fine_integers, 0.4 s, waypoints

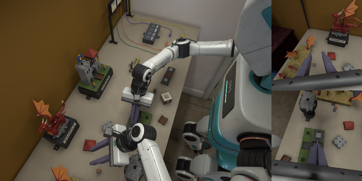R 466 127 911, -1 43 -91, 100 2 0, 3. L 552 338 995, 64 30 -71, 42 -91 0, 40. Base. Camera 349 447 1715, 17 -51 -84, -95 -31 0
46609,12725,91143,-19535,-19993,-4368,293,55196,33762,99479,-26928,-5930,-11162,3965,0,0,0

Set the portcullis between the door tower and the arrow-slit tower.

46689,12716,90585,-19545,-19998,-4378,0,55191,33764,99477,-26928,-5930,-11162,3965,-1,0,0
